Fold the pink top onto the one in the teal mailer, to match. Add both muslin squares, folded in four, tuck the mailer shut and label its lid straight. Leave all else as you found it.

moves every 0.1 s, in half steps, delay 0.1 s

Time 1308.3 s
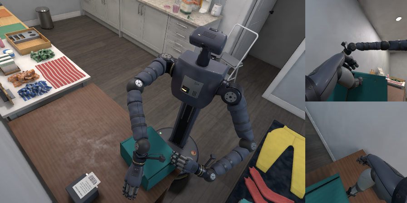C545 R503732336500600500475500403096t515488623i521605624m504606625r487607622l472604602e491659435 L553725378422514561548577543035t516478624i521428625m504428626r487428622l473425609e665723400

Lt498500500
Lr500499499l499502500
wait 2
Lr500500501l498502500
hold
Rt501499500
hold
Lt498499499
R500496500
R494476496
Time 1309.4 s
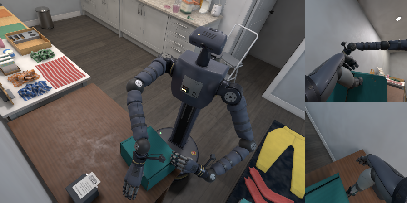C545 R503732336500600500475500403096t515488623i521605624m504606625r487607622l472604602e491659435 L553725378422514561548577543035t515479624i521428625m504428626r487427622l473425609e664723400

R490454494
R494448505498500501500
R504452521496500500500
R506454526494502501500 Ll498503500
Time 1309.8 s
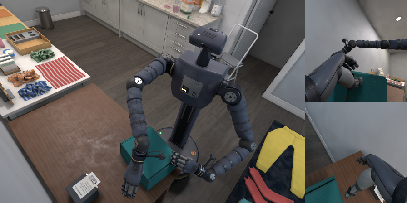C545 R502723337500600499475499403096t515487623i521605624m504606625r487607622l472604602e488653437 L553725378422514561548577543035t515479624i521428625m504428626r487427622l473425609e664723400

R508458529494502501500
R523474545496502502500 Lt498499500
R535488561496504502500
R541494569e471480531
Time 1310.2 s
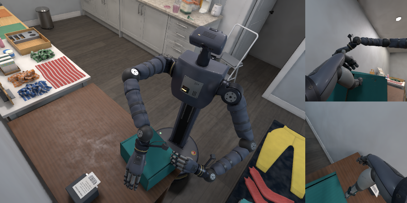C545 R506716345498600495473495404096t515487623i521605624m504606625r487607622l472604602e482644444 L553725378422514561548577543035t515479624i521428625m504428626r487427622l472426609e664723400

R542496571497502499500e469490531
R543496568496504500500 Lt498499500l498503500
R543494568496504502500
R544496570498502501500
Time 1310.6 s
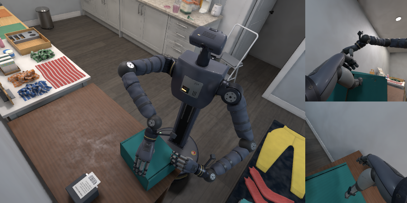C545 R514715358498600492471491405096t515487623i521605624m504606625r487607622l472604602e478642448 L553725378422514561548577543035t515479624i521428625m504428626r487427622l472426609e664723400

R542498566498502501500
R535504556498502501500e496488509 L497502499l498503501
R528512546498502501500e499494503
R524518544e498502501 Lt499499500
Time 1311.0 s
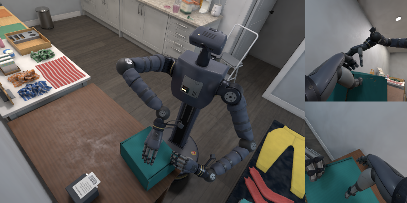C545 R523714372496599489469489406096t515487623i521605624m504606625r487607622l472604602e476640451 L553725378422514561548577543035t515479624i521428625m504428626r487427622l471426609e664723400

R523518540500500500500e499508498
R514518524e497506499
R505518509e500508496
R501518502e500510496
